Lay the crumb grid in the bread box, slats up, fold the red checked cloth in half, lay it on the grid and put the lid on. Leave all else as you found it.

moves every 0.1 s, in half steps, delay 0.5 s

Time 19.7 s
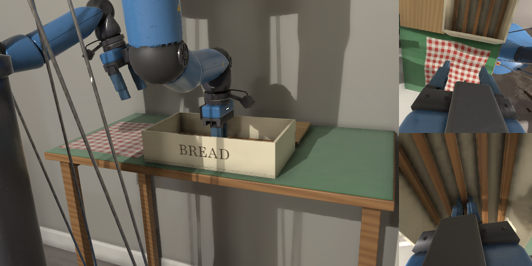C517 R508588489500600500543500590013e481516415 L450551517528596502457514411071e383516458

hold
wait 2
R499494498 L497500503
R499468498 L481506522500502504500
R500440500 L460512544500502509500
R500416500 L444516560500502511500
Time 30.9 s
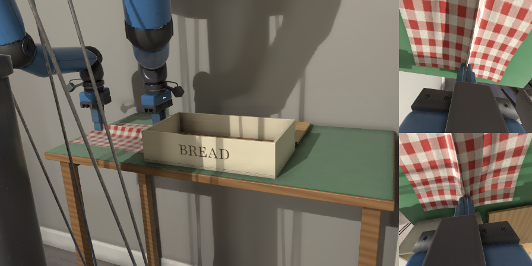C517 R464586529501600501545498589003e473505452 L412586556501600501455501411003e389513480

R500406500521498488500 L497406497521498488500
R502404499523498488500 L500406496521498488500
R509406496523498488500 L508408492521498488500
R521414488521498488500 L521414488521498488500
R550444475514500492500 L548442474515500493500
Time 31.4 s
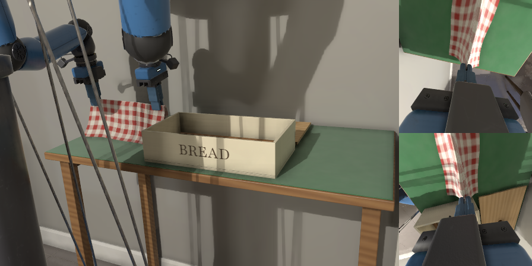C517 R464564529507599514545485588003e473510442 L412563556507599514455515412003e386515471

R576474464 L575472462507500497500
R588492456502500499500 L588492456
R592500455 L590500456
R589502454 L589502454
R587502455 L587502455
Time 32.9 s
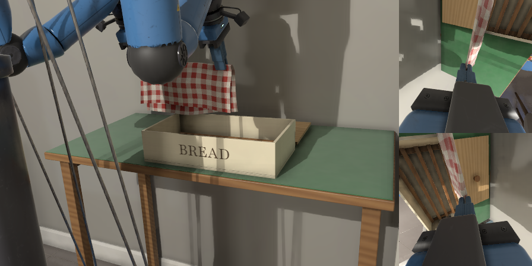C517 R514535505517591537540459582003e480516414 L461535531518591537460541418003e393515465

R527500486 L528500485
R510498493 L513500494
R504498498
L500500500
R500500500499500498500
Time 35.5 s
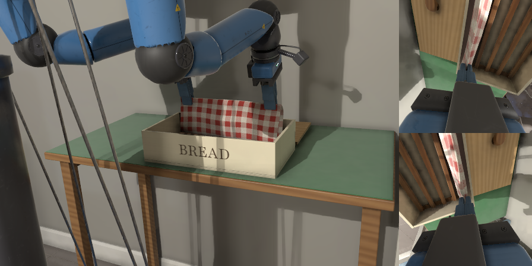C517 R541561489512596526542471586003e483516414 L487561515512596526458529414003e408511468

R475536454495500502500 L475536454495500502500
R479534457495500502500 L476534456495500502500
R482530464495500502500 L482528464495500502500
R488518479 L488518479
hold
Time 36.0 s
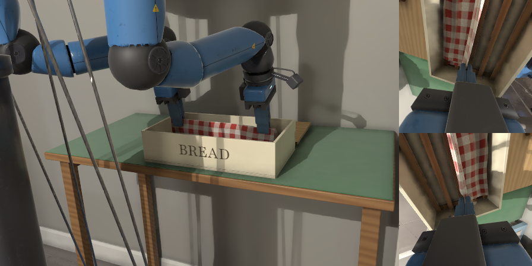C517 R534573476511597522542475587003e474516404 L481573502511597522457525413003e400514463

hold
hold
hold
hold
R499498498500500500517 L500500500500500500517
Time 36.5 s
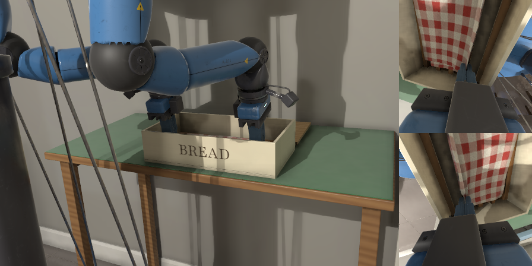C517 R530580467509598519542479588003e469515399 L476580492509598519457521412003e394515460

L500500500
R500500500
hold
hold
hold
hold
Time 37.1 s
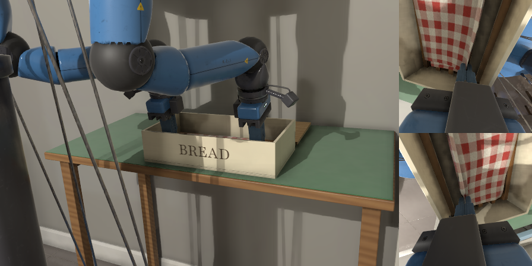C517 R530580467509598518542479588003e469515399 L476580493509598518457520412003e395515460

hold
hold
hold
R499500498496500502500 L499500498496500502500
R498500495489500505500 L498500495489500505500
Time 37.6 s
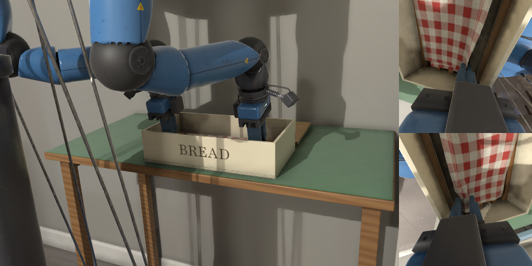C517 R530580467509598518542479588020e469515399 L476580493509598518457520412005e394515460

R496502491486502508500 L496500491484500507500
R495502489484502509500 L496502491484500509500
R496498491484500507500 L494498492486500508500
R496492491484500507500 L495486494485500507500
R498470496 L500460500493500503500
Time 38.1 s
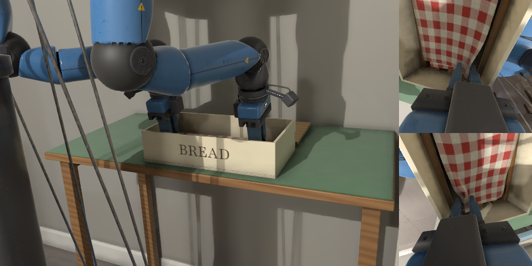C517 R529580466508598516543482589020e469515399 L476580492508598516457518412020e395515460

R501434508504500498500 L504424509507500497500
R507412521513504494500 L497408523512500492513
R508412532515510495500 L480414538510500487500
R506434543512520497505 L458434554503502483537
R504470553507528501500 L437460565497502484500
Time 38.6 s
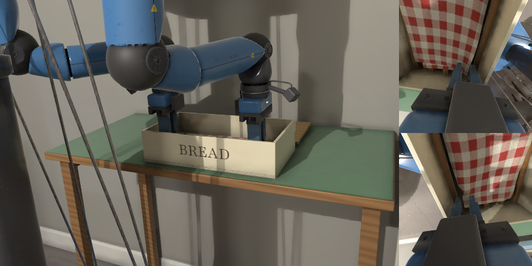C517 R528579464501600502544498590020e474516404 L475578490501600502456502410020e399514462

R505494559506534504509 L427476572494502483540
R505500559504536505500 L425480573492502482534
R504500557504536505503 L436482562493502484533
R503500556504536505500 L451486546497502488500
R503500556504534505504 L467492528499502492500
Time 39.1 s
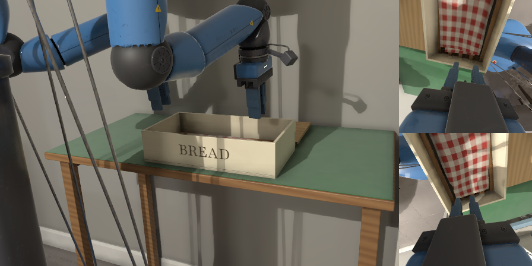C517 R530559472505599511554487583020e475516405 L469557500513599508456513411040e393515461

R504500557504534505500 L485494515
R504502557504536505504 L494498507
R504502557504536505500
R503500556506534504504
R503498556506534504500
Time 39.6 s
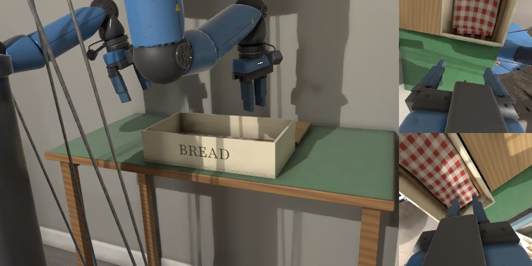C517 R531559488505599513579488560037e482516415 L452552516528596502457514411094e383516458

R503500556504536505503
R501500556504536505500
R504500557504536505504
R504500557504534505500
R503500556504534505504
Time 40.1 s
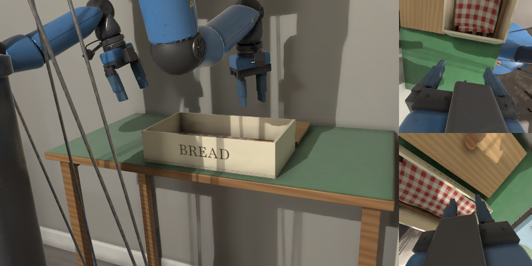C517 R531560504506599515595490529044e488514426 L450551517528596502456515411094e383516458

R503500556504536505500
R503500556504536505504
R503500556504534505500
R502514554503532503500
R502540549503530503500
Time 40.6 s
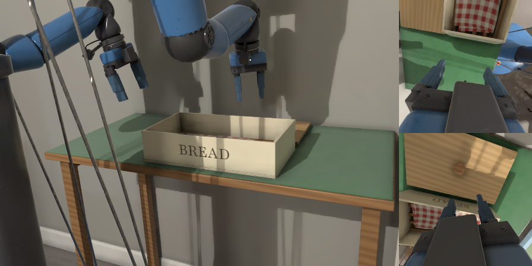C517 R532560520506598516600494495056e493510438 L450551517528596502456515411094e383516458

R501556532503522503500
R499554513
R501540502502502499503
R502520499
R499508498
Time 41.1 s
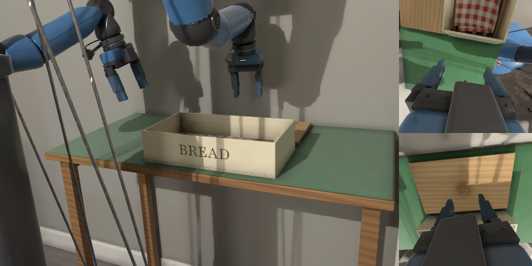C517 R532563536508598517593499462059e496504451 L450551517528596502456515411094e383516458

hold
hold
hold
hold
hold
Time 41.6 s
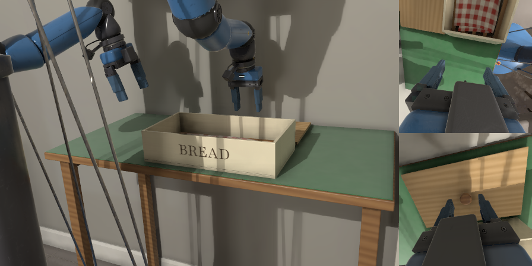C517 R533574539509598517590500456059e498500456 L450551517528596502456515411094e383516458

R500524500500498500500
R498546501
R499550498
R500542500
R500524500
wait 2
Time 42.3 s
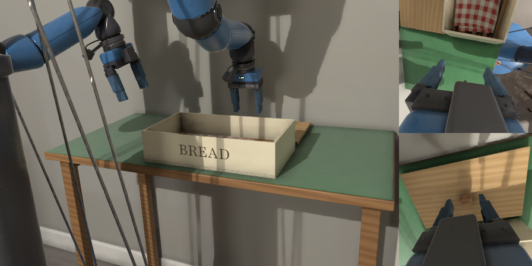C517 R532576539509598518590500456062e498500457 L450551517528596502456515411094e383516458

R500498500502500499460
R500500500502500499460
R500500500500500500460
R500500500500500500460
R500500500500500500460
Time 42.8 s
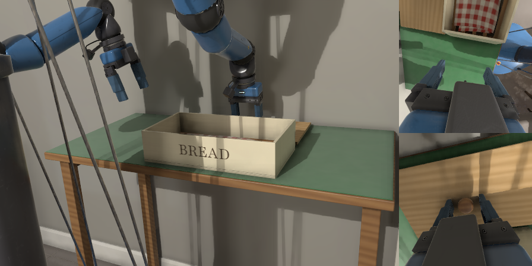C517 R532585539508598517590500456062e499498460 L450551517528596502456515411094e383516458

hold
hold
hold
hold
hold
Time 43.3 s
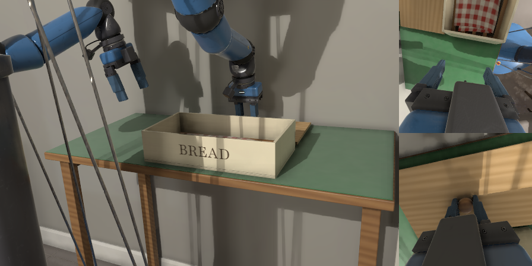C517 R532585539509598518590500456033e499498459 L450551517528596502456515411094e383516458

hold
hold
hold
R500502500
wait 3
R500472500
R500440500
R502410504
R499396498500500500500
R491398484
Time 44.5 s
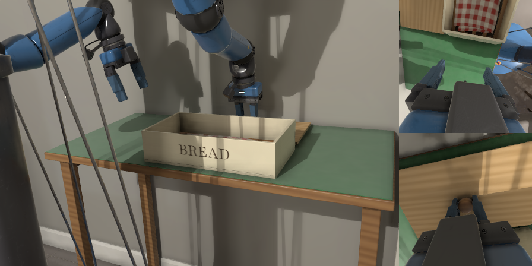C517 R532585539509598518590500456033e499498460 L450551517528596502456515411094e383516458

R484414468
R470448443
R458480420498500501500
R452496407496500500500
R453494405
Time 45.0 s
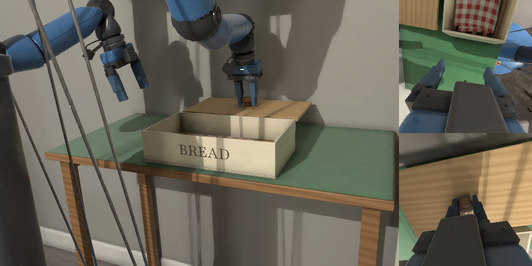C517 R532566538508598518590500456033e497502455 L450551517528596502456515411094e383516458

R452494407
R450496408498500501500
R452496407
R455496413498500501500
R466504434
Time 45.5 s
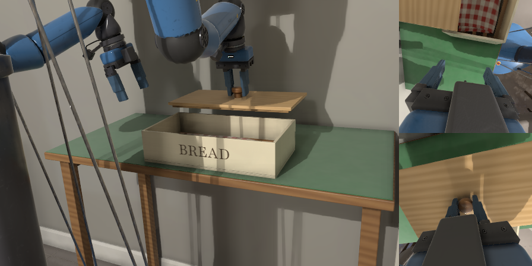C517 R522557519509598516590499457033e490511438 L450551517528596502456515411094e383516458

R479514457497500499500
R488512479
R494504492
hold
hold
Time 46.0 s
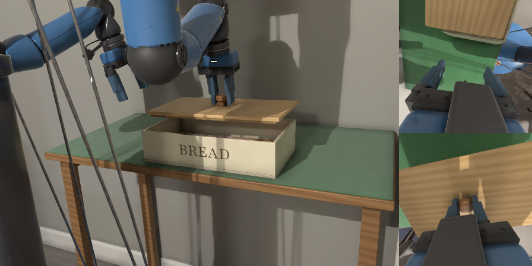C517 R510557494508599515590499457033e480516414 L450551517528596502456515411094e383516458

hold
hold
hold
hold
R499506498
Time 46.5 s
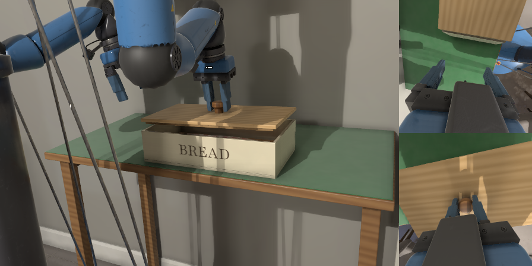C517 R508560490509599514590498457033e478516407 L450551517528596502456515411094e383516458

R499514498
R499514498
R498510501
R497504503
R497500508
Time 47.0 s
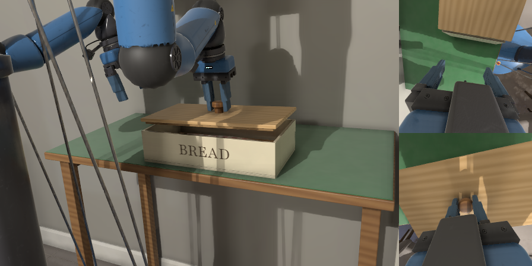C517 R508560490509599514590498457033e478516407 L450551517528596502456515411094e383516458

R498502505503500501500
R500506500505500502500
R501508497506500499500
R500508496506500499500
R499504498
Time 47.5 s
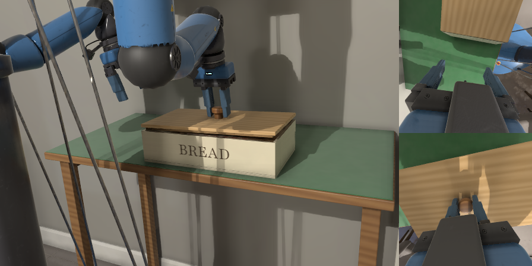C517 R508563490509599514590498457033e478516407 L450551517528596502456515411094e383516458

hold
hold
R499504498500500500532
hold
hold
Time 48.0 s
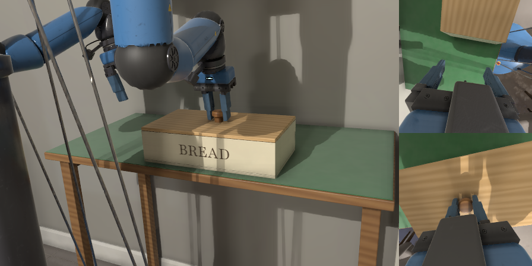C517 R508565490509598518590500457033e477516405 L450551517528596502456515411094e383516458

hold
R500500500
hold
R499482498
R498452496
R492426486500500500510
R484412468
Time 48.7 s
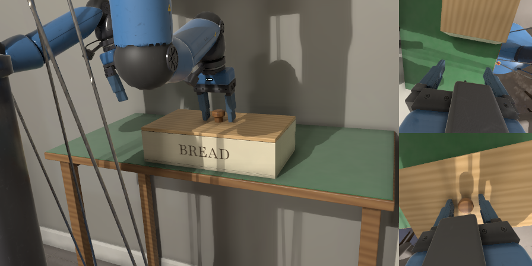C517 R508566490508598518590500457065e477516404 L450551517528596502456515411094e383516458

R480418461498500501515
R484436468
R488460479
R495480489
R498492496
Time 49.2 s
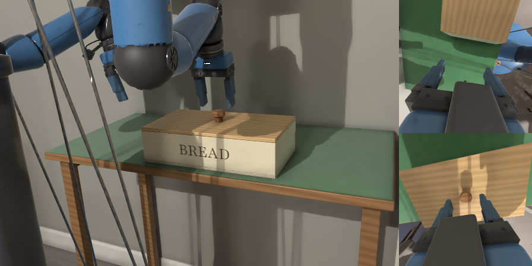C517 R507554488509598519590500457065e477516404 L450551517528596502456515411094e383516458

hold
R500498500
hold
hold
hold
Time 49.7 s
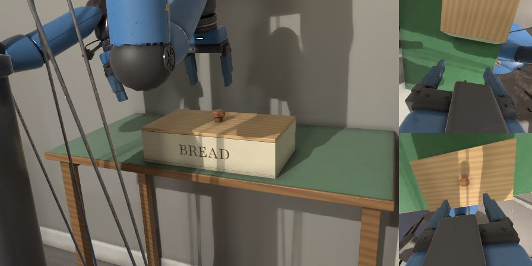C517 R504541481508598518590500457080e476516401 L450551517528596502456515411094e383516458

hold
hold
hold
hold
hold
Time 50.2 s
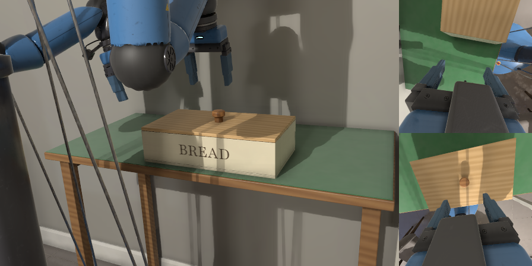C517 R504541481508598518590500457080e476516401 L450551517528596502456515411094e383516458

hold
hold
hold
hold
hold
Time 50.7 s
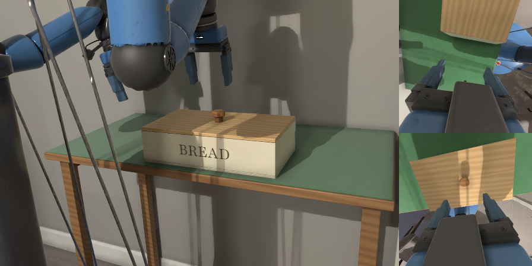C517 R504541481508598518590500457080e476516401 L450551517528596502456515411094e383516458

done
